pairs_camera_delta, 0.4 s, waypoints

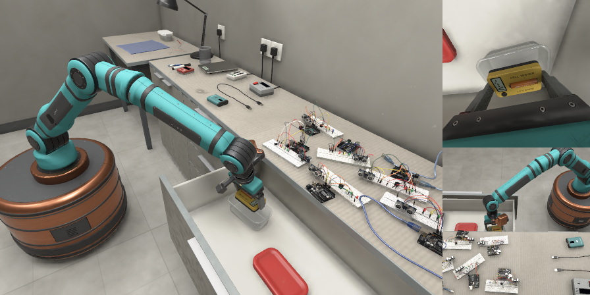R 100 172 899, 23 67 71, -66 -43 62, 96. Camera 756, 0 -82 -57

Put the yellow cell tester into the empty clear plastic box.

position x=-2 y=+14 z=+9 grip=-10
